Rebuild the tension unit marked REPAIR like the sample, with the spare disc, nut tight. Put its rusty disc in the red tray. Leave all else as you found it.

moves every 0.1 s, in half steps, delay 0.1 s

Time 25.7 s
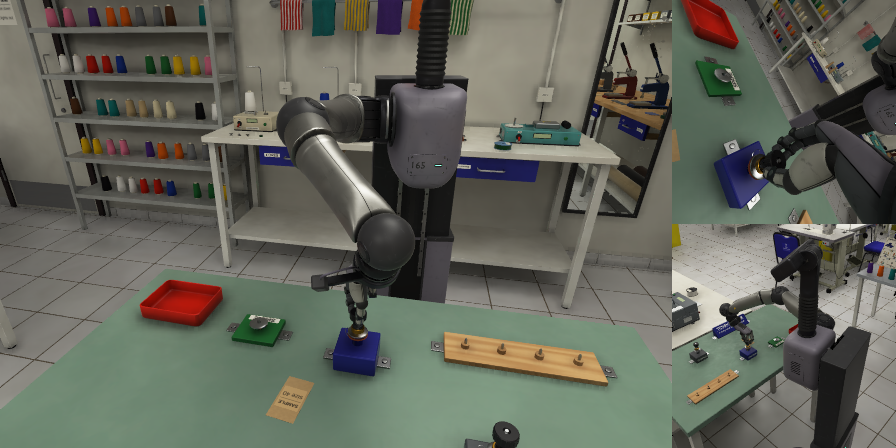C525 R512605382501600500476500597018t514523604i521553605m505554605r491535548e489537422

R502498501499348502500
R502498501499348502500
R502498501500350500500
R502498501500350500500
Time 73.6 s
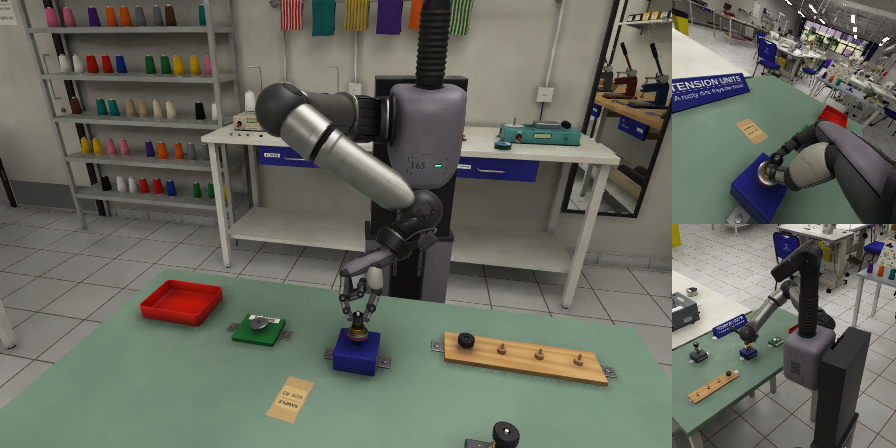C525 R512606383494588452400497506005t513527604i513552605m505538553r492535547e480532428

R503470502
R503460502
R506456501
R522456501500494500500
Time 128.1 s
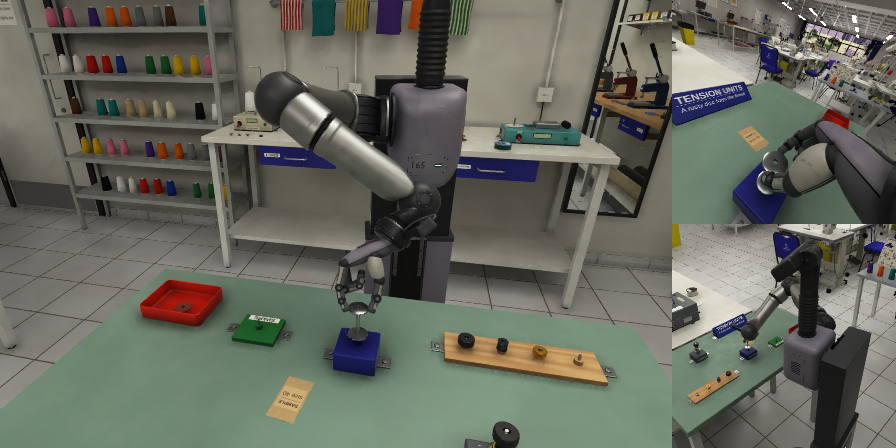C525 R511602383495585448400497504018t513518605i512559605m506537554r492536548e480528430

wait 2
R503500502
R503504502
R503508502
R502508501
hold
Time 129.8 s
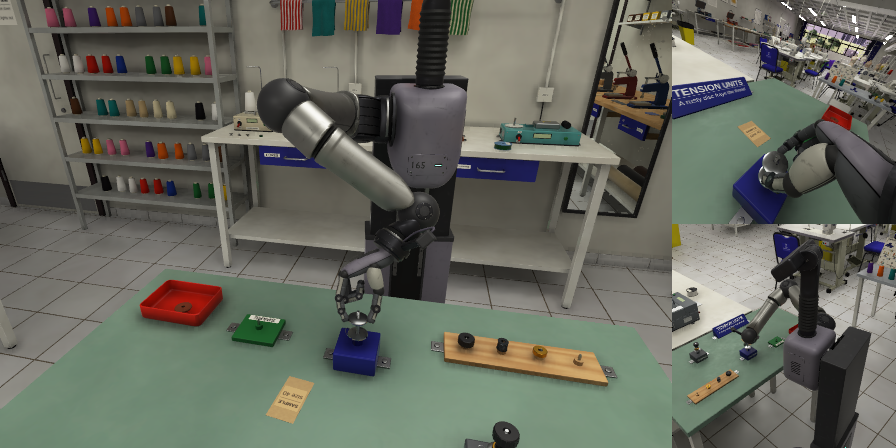C525 R511607383495585448400497504018t512517605i512559605m506537554r492536548e481531428

R502528501
R502516501
hold
Rt501508499
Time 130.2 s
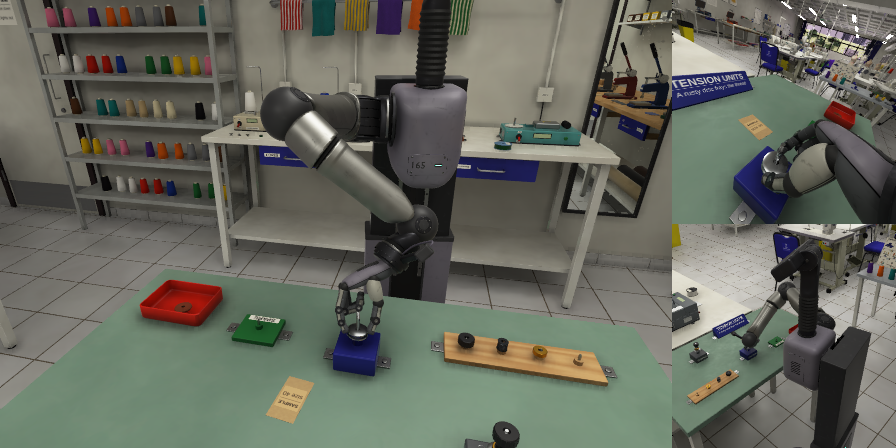C525 R511613383495585448400497504018t512518605i512559605m506537554r492536548e482534427

hold
hold
R502498501t500504499i500496499
R502494501t499500500i500499500
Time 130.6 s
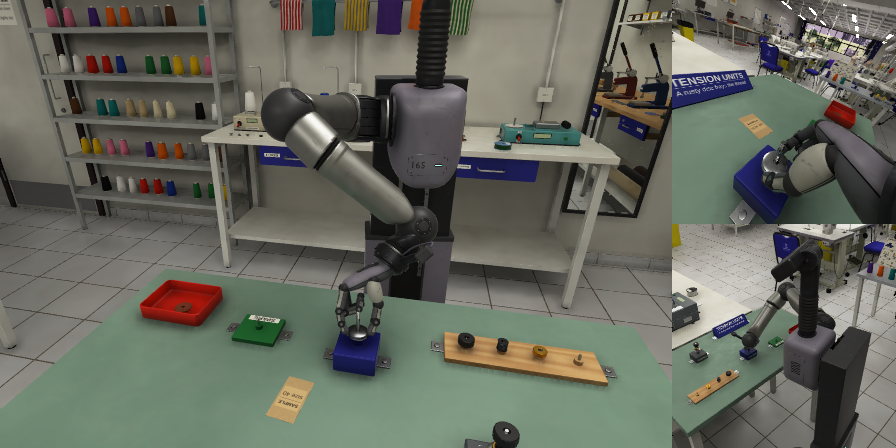C525 R511613383495585448400497504018t512518605i512559605m506537554r492536548e482534426

R502488501t500498500i500501500
R502480501t500497500i501503500
R502464501t500496500i500504500
R502450501t500496500i500506500m500500502r500499502
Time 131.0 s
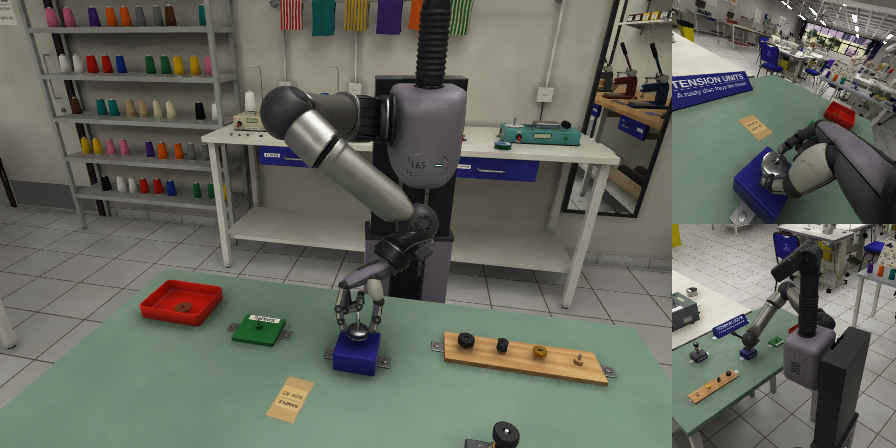C525 R511611383495585448400497504022t512515605i513561605m506537554r492536548e482533427

R502434501i500504500m500499505r500499504e482468520
R506430501t501499500m500500505r500499505e485468519
R532440500502494501500m499500505r500499505
R564456500504486500500
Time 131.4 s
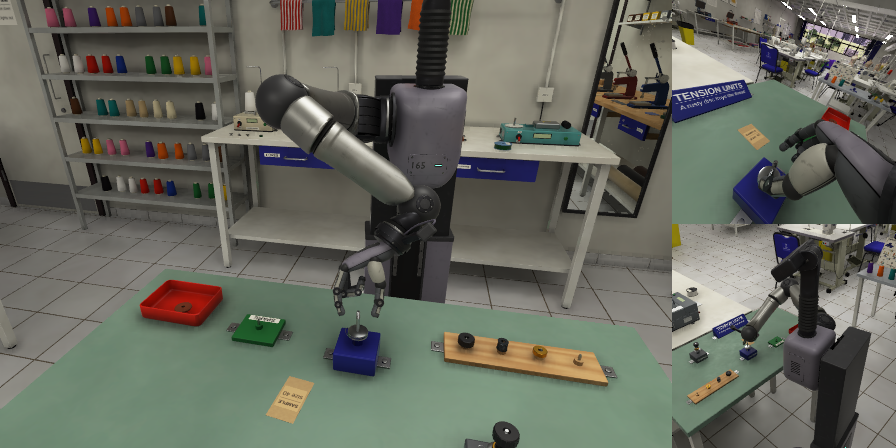C525 R512602383495585448400497504027t512512605i513566605m506537559r492534552e480529429

R600476498504476500500m500500503
R624490497506470501500r500500501
R638502497506468501500m500500501
R643508497506468501500
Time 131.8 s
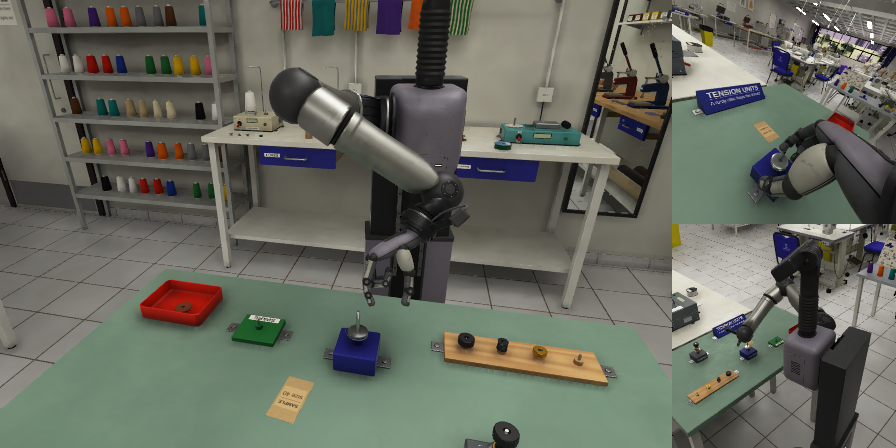C525 R526598382501586450400496492027t513512605i513566605m505537562r492534555e486526427

R644514498508466502500e602516464
R644516498506466501500e599524469
R644522498506466501500
R643524497506466501500
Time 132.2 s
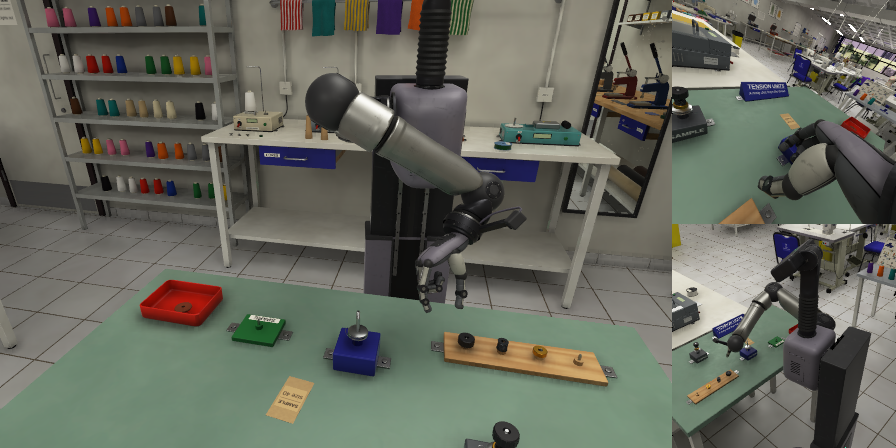C525 R548601382508588454403496475027t513512605i513566605m505537562r492534555e502528421

R641530496506466501500
R640534497506466501500
R635542497506468501500
R628550498506470501500
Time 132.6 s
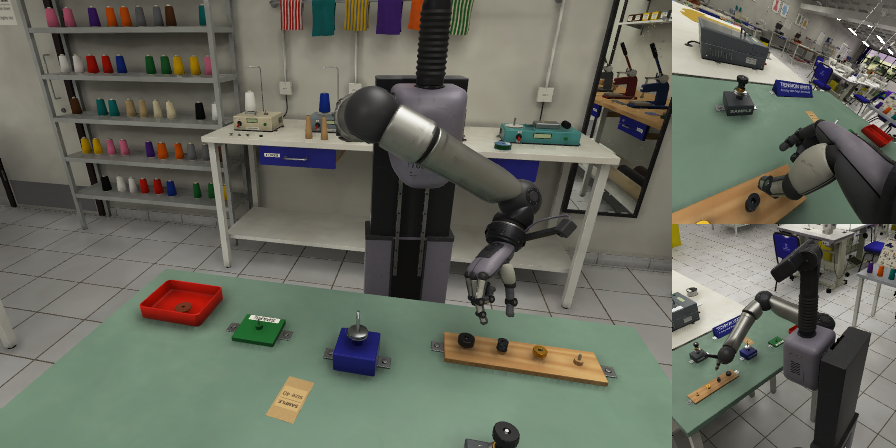C525 R570605381515590459409496458027t513512605i513566605m505537562r492534555e517533418

R608558497504474500500
R582564499504480500500
R548562500
R524556502
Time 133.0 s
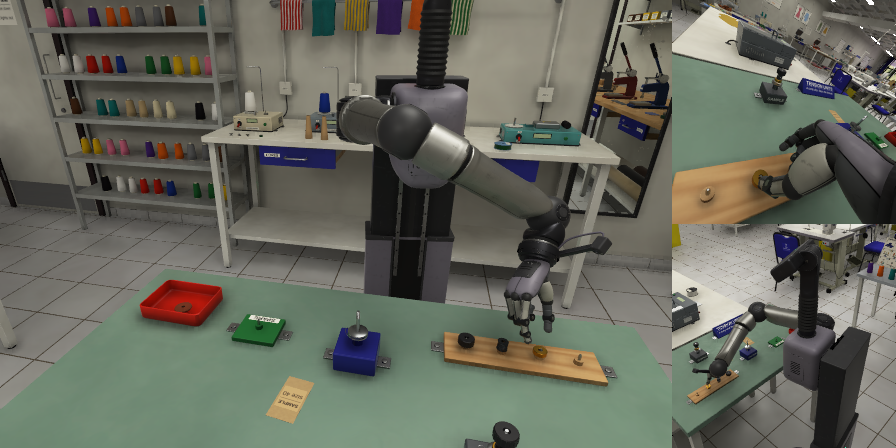C525 R586614381519591464415497447027t513512605i513566605m505537562r492534555e531540419

R508542502
R503528502
R500516500
hold
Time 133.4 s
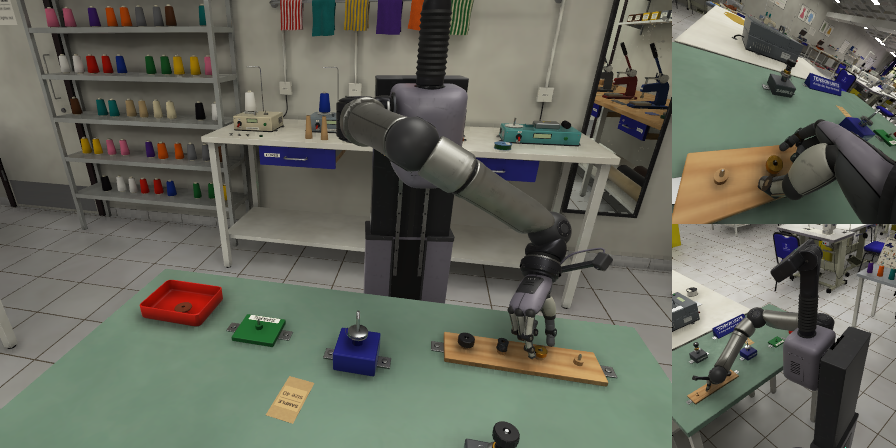C525 R588621381520592465416497445027t513512605i513566605m505537562r492534555e535545419

hold
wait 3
Rt500505500i500496500
Ri500495500
Rt500505500i500495500
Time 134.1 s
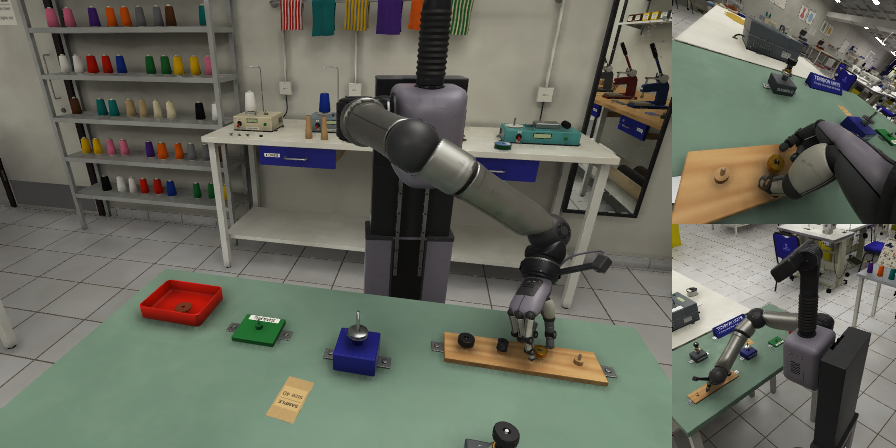C525 R588622381520591465416497445024t513514605i513564605m505537562r492534555e535546419

Rt500505500i500495500
Rt500505500i500495500
Rt500505500i500495500
Rt500505500i500495500
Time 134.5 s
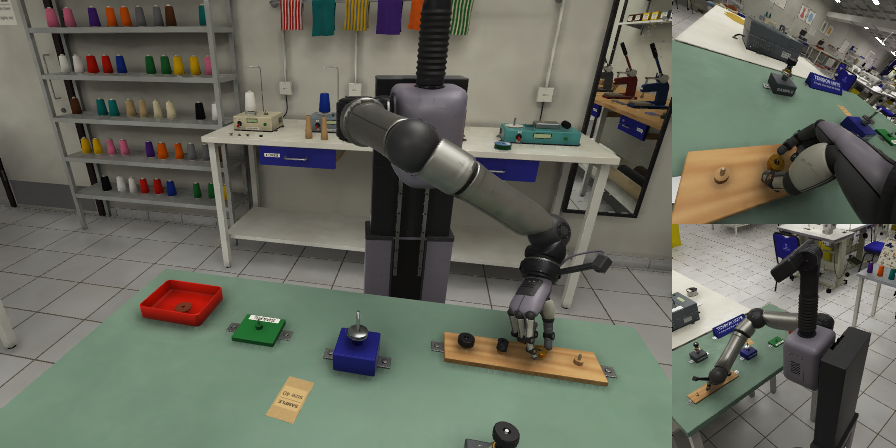C525 R588622381520591465416497445015t513520605i513558605m505537562r492534555e535546419

Rt500505500i500495500
Rt500505500i500495500
Rt500502499i500498499
Rt500505498i501494498m500500499r500500499
Rt500507498i501492498m500500497r500500497
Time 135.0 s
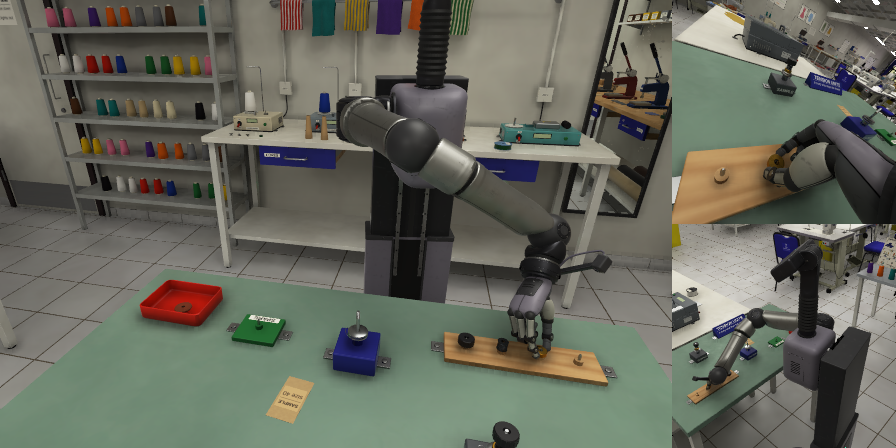C525 R588622381520591465416497445010t513523605i513555606m505537562r492534555e535546419

hold
Rt500507498m500500497
Rm500500497r500500498
Rr500500498
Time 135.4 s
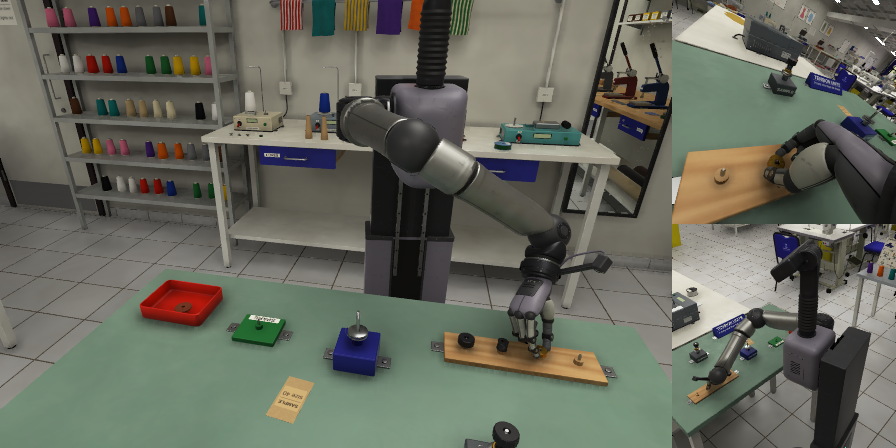C525 R588622381520591465416497445009t513524604i513553606m505537559r492534552e535546419

hold
Ri501493498m500500497r500500498
hold
hold
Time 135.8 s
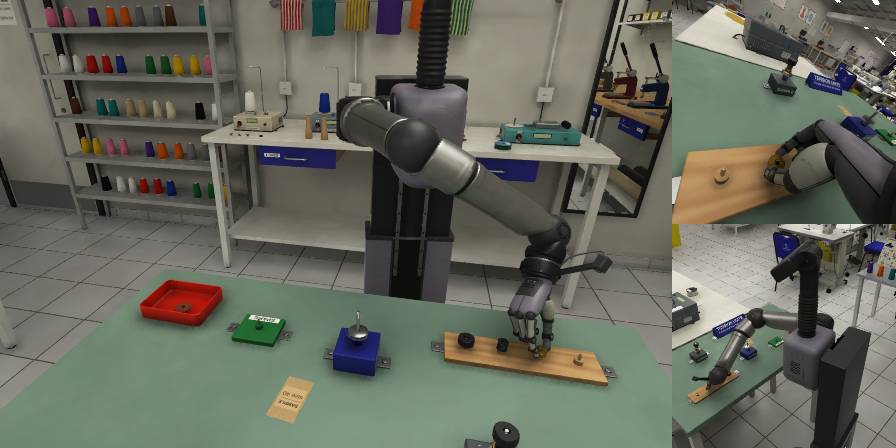C525 R588622381520591465416497445009t513524604i513553606m505537556r492534550e535546419

Rr500501499
R500500504
hold
hold
R498498503
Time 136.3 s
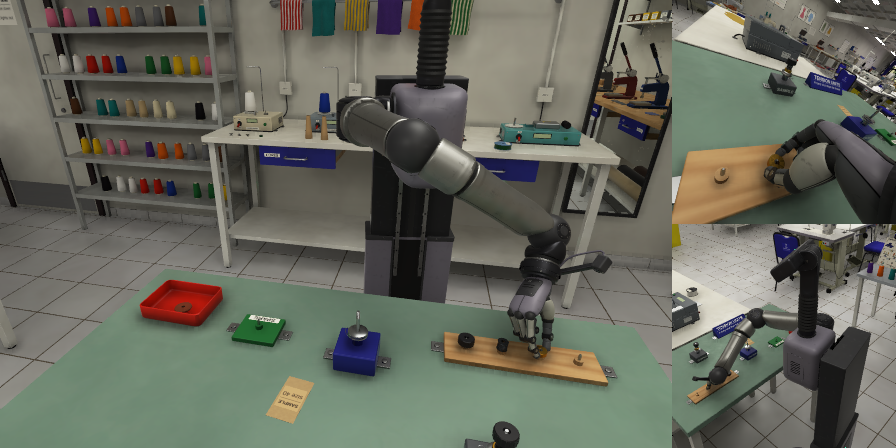C525 R588622381520591465416497445009t513524604i513554606m505537555r492535549e535546419

hold
hold
hold
R499494502
R499488502
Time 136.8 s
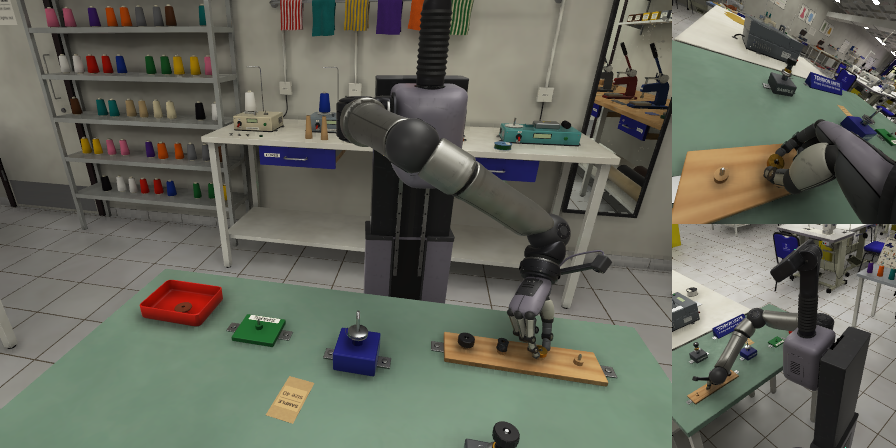C525 R588622381520591465416497445009t513524604i513554606m505537555r492535549e535546419

R499474502
R498462503
R486446504498502499500
R468436503498508499500
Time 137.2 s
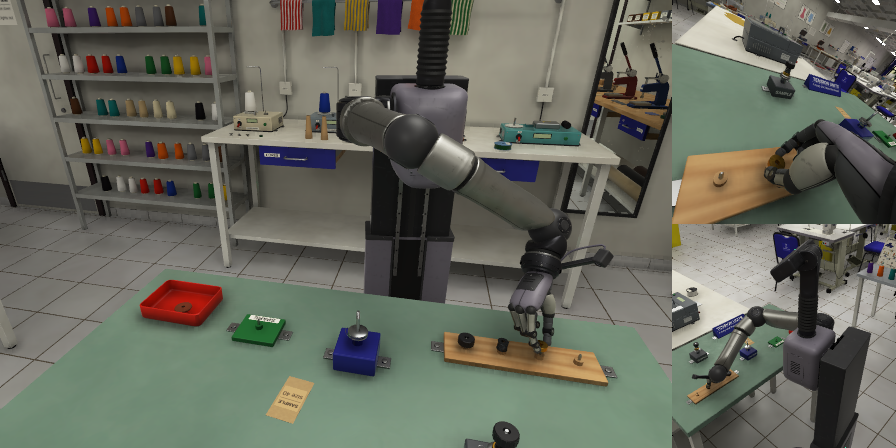C525 R588618381520591465416497445008t513524604i513553605m505537555r492535549e535544419

R439430502500514500500
R410432504500522500500
R386438506500526500500e408454495
R371446507500530500500e399460499
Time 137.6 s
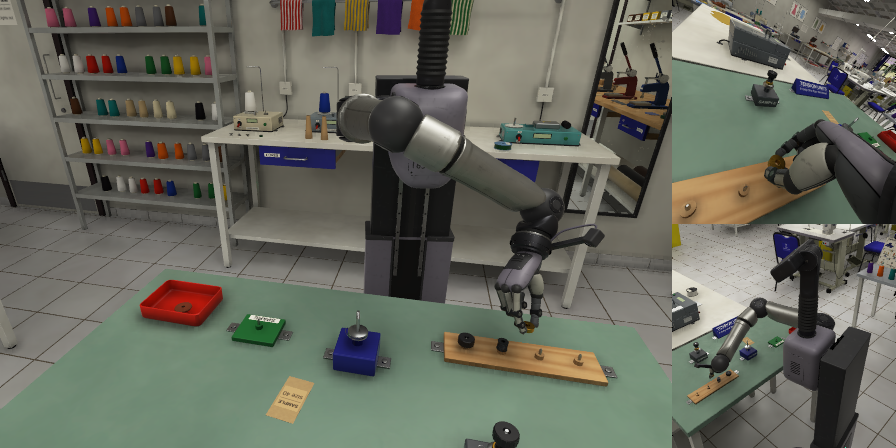C525 R578608381518591463412497452008t512524604i513553605m505537555r492535549e527537418

R363454506500532500500
R361462505501534503500
R359468504501534503500
R358472506501536503500
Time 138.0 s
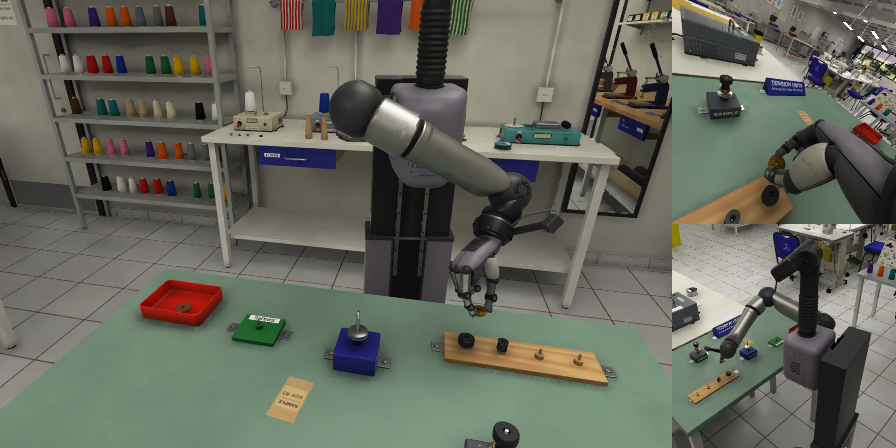C525 R557601382511591461406497467008t512524604i513553605m505537555r492535549e511530419

R358478506500536500500
R358482506500536500500
R358488506500534500500e399494539
R363494506500534500500
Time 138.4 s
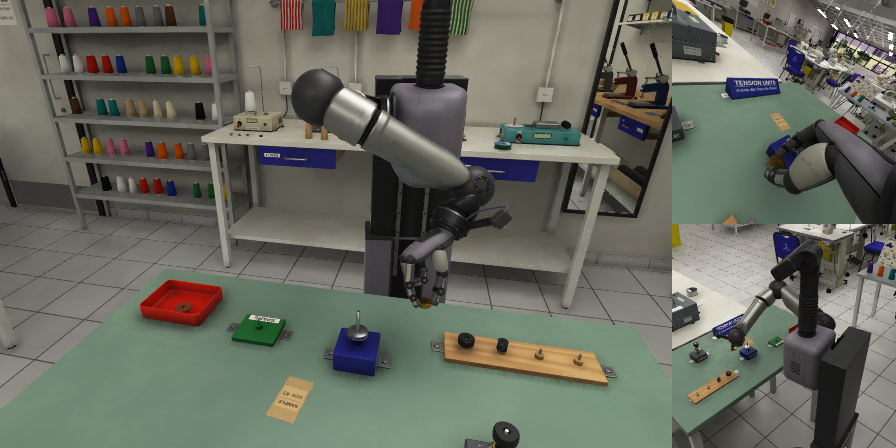C525 R535598382504591459401497485008t512524604i513553605m505537555r492535549e496527423

R377502505500530500500t502506499m500501499r500501499
R396510505500526500500
R426516504501518503500
R454518504501512503500
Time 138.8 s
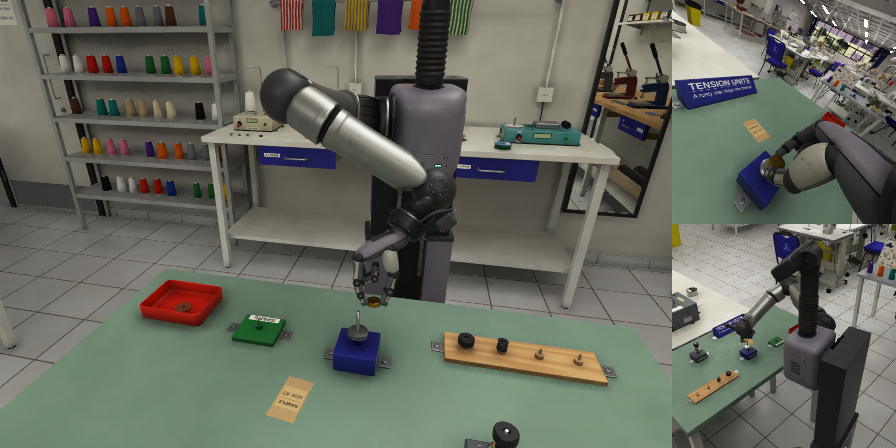C525 R516599383498591459400498501009t513524604i513553605m505538554r492536548e482527429

R478514501
hold
hold
hold
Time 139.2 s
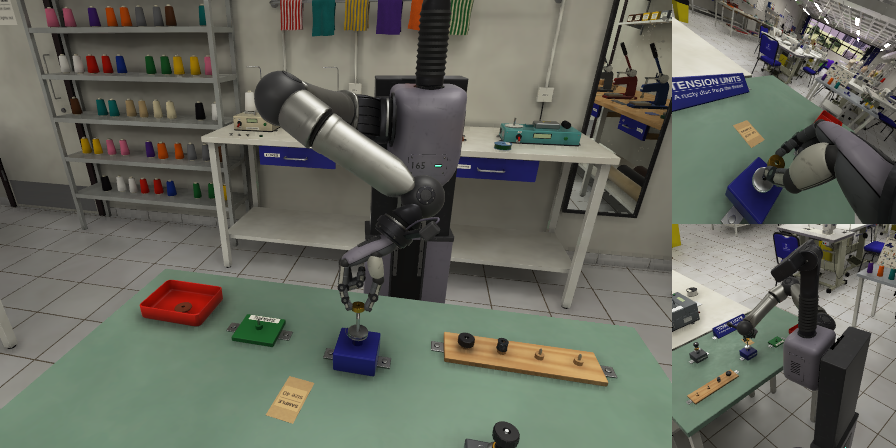C525 R511601383495591460400497504009t514524604i513553605m505538554r492536548e479528430

hold
R502498501
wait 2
R504498500
hold
R504498500t500506499
hold
R502498501
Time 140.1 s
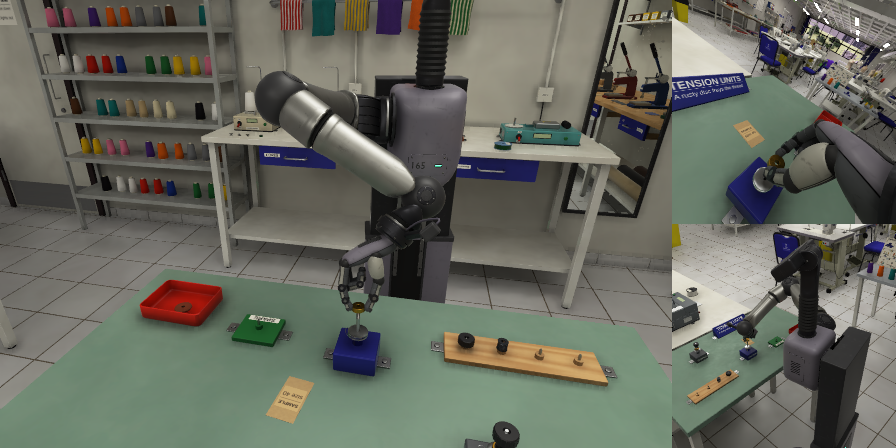C525 R512601383495591460400497505009t514524605i513553605m505538554r492536548e480528430

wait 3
R500500500
hold
R500502500
R502504501
R502506501
